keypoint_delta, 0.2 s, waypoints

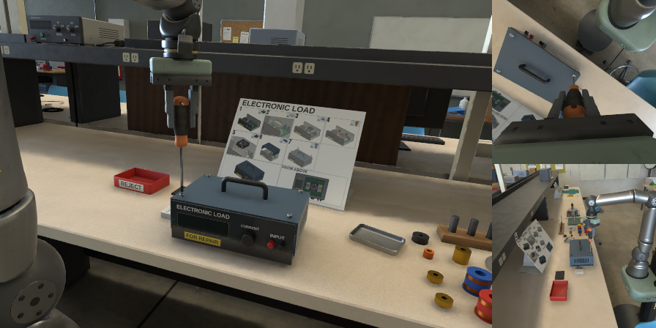R -124 123 648, 0 100 0, -94 0 -35, 31. Base. Camera 388, 2 30 95, 100 -6 0

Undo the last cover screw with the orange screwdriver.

R499507499494500496510500508 B500500500
